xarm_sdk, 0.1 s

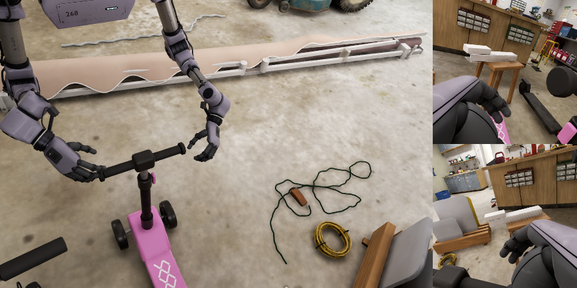R 457 -148 754, 0 73 -68, 100 0 0, 58, tips 15 10 124, 24 83 126, 5 83 125, -14 84 122, -36 84 110. L 457 205 602, 0 -79 -62, -100 0 0, 43, tips 15 -18 124, 23 -76 125, 5 -76 126, -13 -77 122, -34 -77 109. Base. Camera 1044 -214 1549, -48 42 -77, 51 85 15
right.set_servo_cartesian([457.0, -148.2, 754.3, 179.9, -47.0, 90.0])
right.set_gripper_position(510)
right.move_thumb(15.2, 10.5, 124.3)
right.move_index(23.8, 83.0, 125.5)
right.move_middle(5.0, 83.2, 125.1)
right.move_ring(-14.1, 83.8, 121.8)
right.move_little(-35.8, 83.9, 109.6)
left.set_servo_cartesian([456.9, 204.6, 601.7, -179.9, -51.9, -90.0])
left.set_gripper_position(383)
left.move_thumb(15.1, -17.7, 124.5)
left.move_index(23.1, -75.8, 124.9)
left.move_middle(5.0, -76.1, 125.6)
left.move_ring(-13.4, -76.7, 121.7)
left.move_little(-34.4, -77.3, 109.4)
base.move(0.0, 0.0, 0.0)

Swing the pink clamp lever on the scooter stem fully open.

right.set_servo_cartesian([457.2, -146.5, 750.9, 179.9, -47.0, 90.0])
right.set_gripper_position(512)
right.move_thumb(15.3, 10.2, 124.3)
right.move_index(23.8, 82.8, 125.5)
right.move_middle(5.0, 83.0, 125.3)
right.move_ring(-14.4, 83.1, 121.8)
right.move_little(-35.4, 83.5, 108.9)
left.set_servo_cartesian([457.7, 198.5, 598.9, -179.8, -52.2, -90.2])
left.move_thumb(15.2, -17.7, 124.5)
left.move_index(22.9, -76.0, 124.9)
left.move_middle(5.0, -75.5, 125.1)
left.move_ring(-13.7, -76.5, 121.7)
left.move_little(-34.1, -77.5, 109.4)
base.move(0.0, -0.1, 0.0)
